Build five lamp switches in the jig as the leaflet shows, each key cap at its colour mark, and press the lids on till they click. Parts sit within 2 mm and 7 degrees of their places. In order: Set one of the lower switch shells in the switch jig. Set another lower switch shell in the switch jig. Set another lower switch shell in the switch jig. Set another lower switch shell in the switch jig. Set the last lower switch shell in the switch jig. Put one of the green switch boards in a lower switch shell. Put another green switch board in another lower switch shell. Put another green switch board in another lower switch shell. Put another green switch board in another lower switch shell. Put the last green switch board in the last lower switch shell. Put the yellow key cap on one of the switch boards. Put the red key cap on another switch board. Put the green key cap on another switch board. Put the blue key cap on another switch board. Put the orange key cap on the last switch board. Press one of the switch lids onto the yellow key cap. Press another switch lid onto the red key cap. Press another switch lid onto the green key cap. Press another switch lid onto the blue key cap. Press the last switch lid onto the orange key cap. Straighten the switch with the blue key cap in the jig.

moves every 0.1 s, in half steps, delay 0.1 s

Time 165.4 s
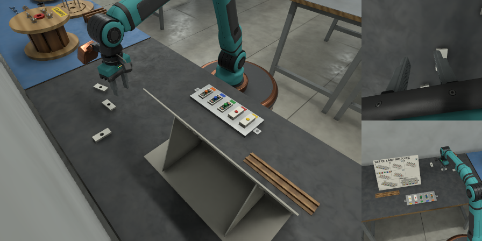C548 R440642415500600500442500418041

R438542496500520500500
R469538497500512500500
R486528500
R496514503
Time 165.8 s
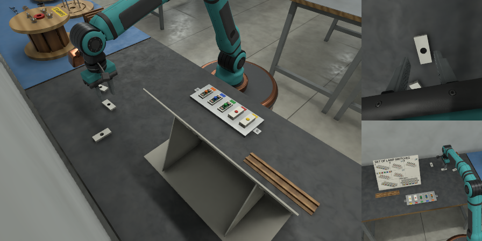C548 R428649414501600500431500427041

hold
R500502502
hold
hold
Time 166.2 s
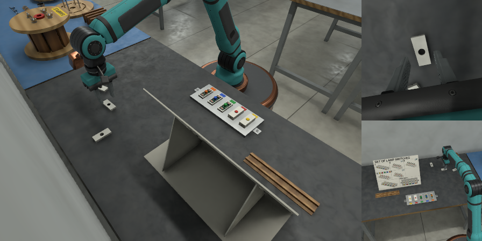C548 R427651414500600500430500428041

R500506502
R500514502
R500526502500498500500
R500532502
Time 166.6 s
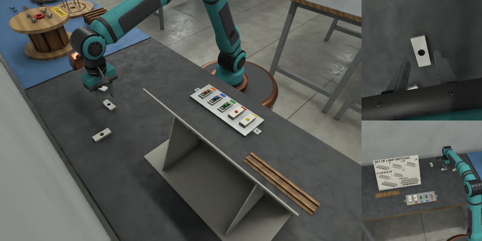C548 R427652414500600500430500428041

R500530502
R500526502
R500516502
R503510504
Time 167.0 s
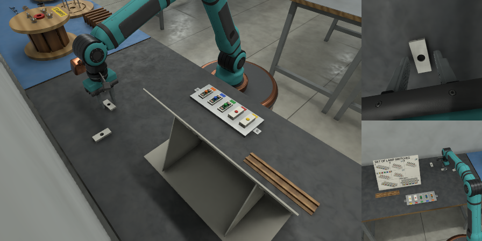C548 R427658414500600500431500428041

hold
hold
R500498502
R500498500500500500465
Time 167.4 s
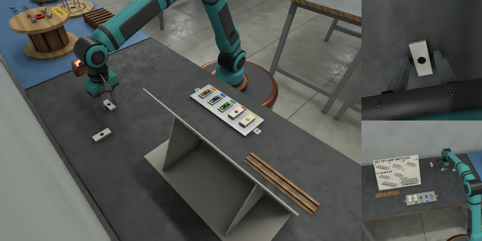C548 R427659414500600500431500428041

hold
hold
R500496502
hold
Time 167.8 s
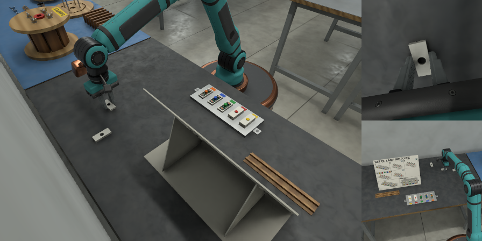C548 R427659414500600500431500428025

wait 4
R501496504
hold
hold
R502484502
R504468501
R513442502500496500500
R529424501500490500500
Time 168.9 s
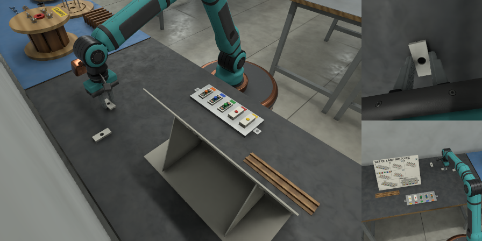C548 R427658414500600500431500428025

R561418500498476500500
R595426496500464500500
R623444495500454500500
R635466495500452500500
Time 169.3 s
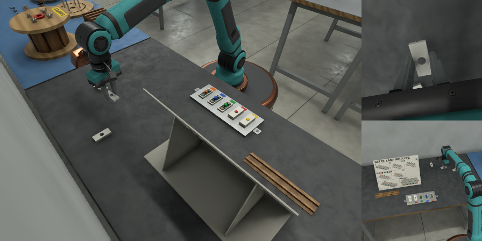C548 R435646414500600500439500421025

R639484495500450500500
R639492496500450500500
R639496495500448500500
R639496495500448498500
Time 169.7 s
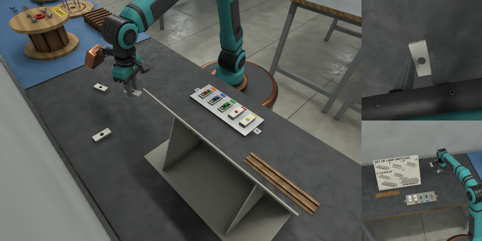C548 R457642413499600500463500407025

R637496497500448498500
R637496497500448498500
R637498497498448498500
R639498495498448498500
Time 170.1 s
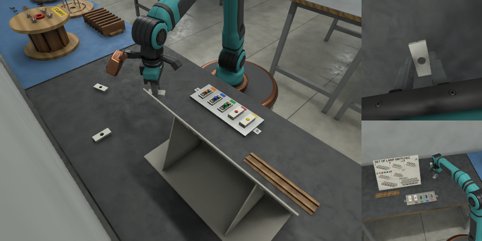C548 R479642412500600501492501400025

R639498495498448498500
R639496495500450498500
R639496496500450500500
R639496496500450500500
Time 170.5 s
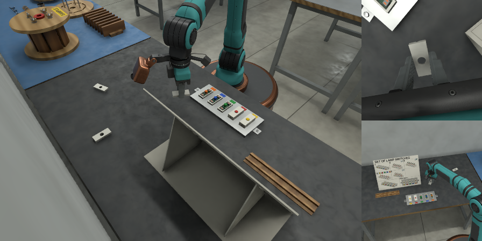C548 R501642411500600500521500402025

R639498496500448498500
R637500495500448498500
R627510495500452498500
R615520497500458498500
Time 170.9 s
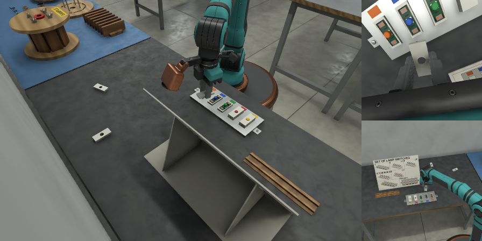C548 R524642410499600500548501412025

R587534497500468498500
R559542498500480498500
R530538499500490498500
R513530502
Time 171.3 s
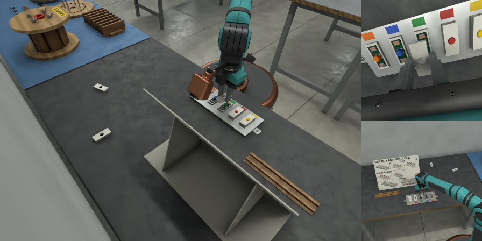C548 R540647409500600500565501424025

hold
R501506504498500500500
hold
hold
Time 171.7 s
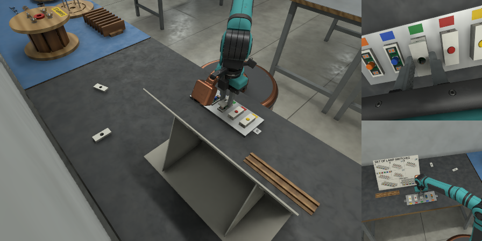C548 R541651409500600500566500425025

hold
R500504500
R500512500
R500516502
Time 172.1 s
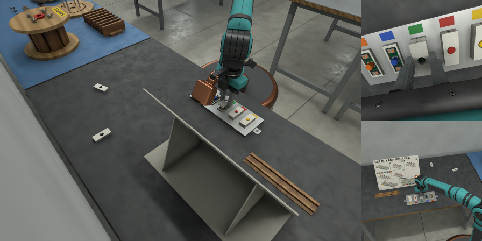C548 R541651409500600500566500425025

R500516502
R500512502
R500510502500500500500
R500512502
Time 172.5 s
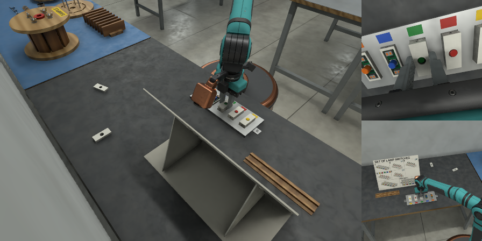C548 R541654409500600500566500425025

R500514502
R500514502
R500518502
hold
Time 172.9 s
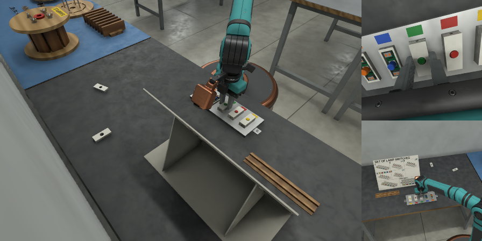C548 R541656409500600500566500425025

hold
R500508502
R500498502
hold
hold
hold
R501496504
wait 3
R500498502500500500512
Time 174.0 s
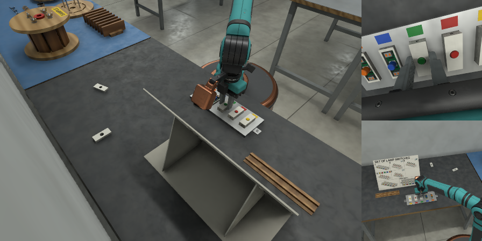C548 R541655409500600500566500425025

hold
R500496502
R500486502
R500474502
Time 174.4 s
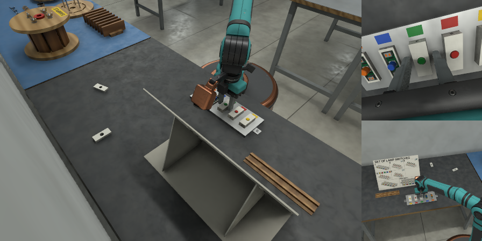C548 R541656409500600500566500425037

R490452502500504500500
R476434502500508500540
R445430501500520500500
R413440503500532500500
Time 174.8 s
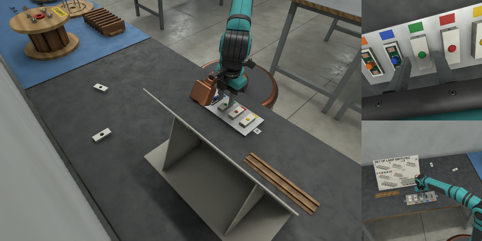C548 R540650409500600500565500424050

R388460499500544500500
R375478495500548500500
R373490491500550500500
R372494487500548502500
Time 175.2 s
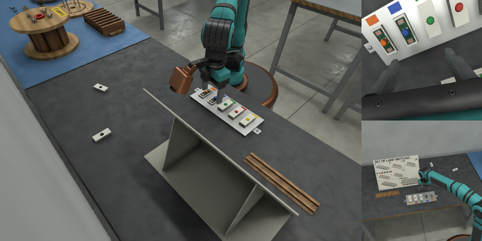C548 R524642408501600500548500412077

R371498483500548502500
R373498479500548502500
R374498475500548502500
R376498473500550502500
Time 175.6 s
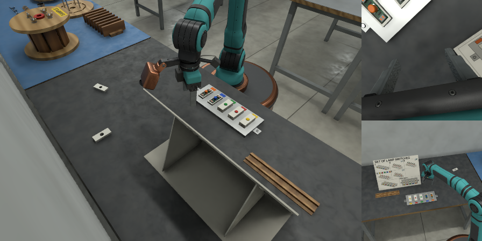C548 R504642405501600500523500403077

R375498469500550502500
R377498466500550500500
R378498464500548500500
R380498462500548500500
